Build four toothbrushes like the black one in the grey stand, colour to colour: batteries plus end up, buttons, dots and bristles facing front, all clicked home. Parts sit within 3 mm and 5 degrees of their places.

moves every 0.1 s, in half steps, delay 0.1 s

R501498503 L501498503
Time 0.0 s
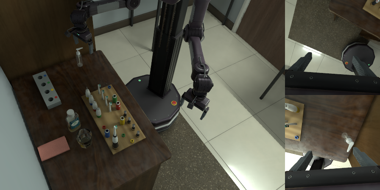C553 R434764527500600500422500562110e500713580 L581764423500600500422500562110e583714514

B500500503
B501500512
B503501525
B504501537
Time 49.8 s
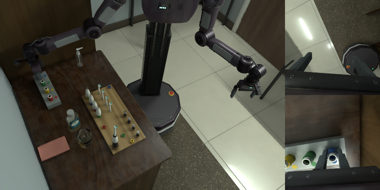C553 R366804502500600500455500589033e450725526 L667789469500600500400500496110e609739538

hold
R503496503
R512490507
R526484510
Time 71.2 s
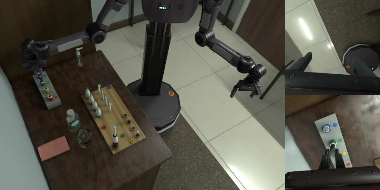C553 R374784489500600500596500528013e455726519 L667789468500600500400500496110e609740538

hold
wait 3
R503498503
hold
hold
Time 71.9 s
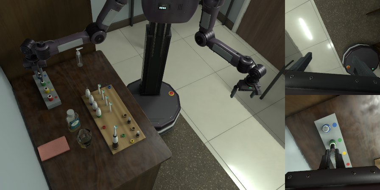C553 R375784489500600500596500528013e455727519 L667789468500600500400500496110e609740538

hold
R502502501
R503506499
R502508501
R501506503
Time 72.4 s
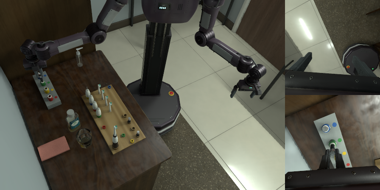C553 R375785488500600500596500528013e456727519 L667789468500600500400500496110e609740538

R501504503
R502504501
R502504501
R503504503
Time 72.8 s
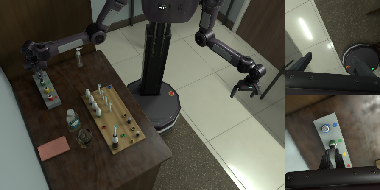C553 R375787488500600500596500528013e456726518 L667789468500600500400500496110e609740538

hold
hold
hold
R502506501
R502514501
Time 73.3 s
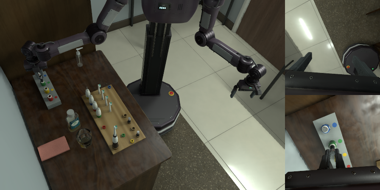C553 R375787489500600500596500528013e456727518 L667789468500600500400500496110e609740538

R502520501
R502524501
R502522501
R501518503
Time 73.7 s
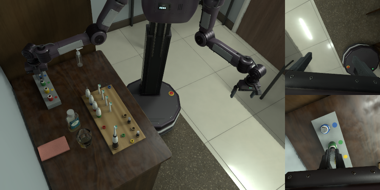C553 R375792488500600500596500528013e456726516 L667789468500600500400500496110e609740538

R501512503
R501506503499500502515
R502502501
R504500501500500500500
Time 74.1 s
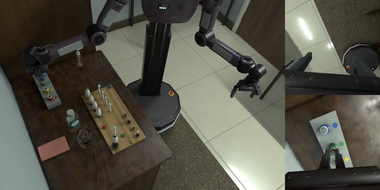C553 R375795488500600500596500528013e456726515 L667789468500600500400500496110e609740538

hold
hold
hold
R501494503
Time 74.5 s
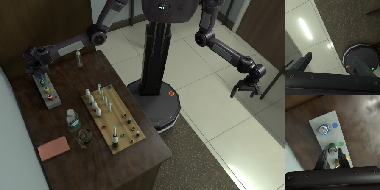C553 R375796488500600500596500528028e456726515 L667789468500600500400500496110e609740538

R501482503
R504468501500498500500
R519450497500494500500
R542438493500488500500
